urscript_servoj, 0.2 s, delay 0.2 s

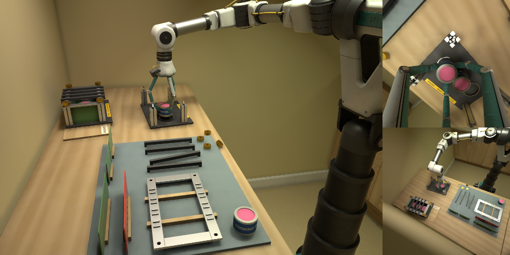R joints 68 80 -77 82 -93 79 -105, 463 -541 59, 0 0 -100, 28 -96 0, 48, tips 0 -28 199, 27 16 199, -27 16 199. Torso joints 423. Base. Camera 683 558 521, -26 -86 -44, -96 28 1
servoj([1.1791, 1.4019, -1.3518, 1.4310, -1.6216, 1.3865, -1.8280])
rq_move(185)
set_thumb([0.000, -0.028, 0.199])
set_index([0.027, 0.016, 0.199])
set_middle([-0.027, 0.016, 0.199])
set_torso([0.423])
set_base([0.000, 0.000, 0.0000])

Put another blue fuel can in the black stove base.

servoj([1.1668, 1.3967, -1.3571, 1.4310, -1.6234, 1.3693, -1.8226])
rq_move(207)
set_thumb([0.000, -0.012, 0.195])
set_index([0.006, 0.003, 0.193])
set_middle([-0.004, 0.003, 0.191])
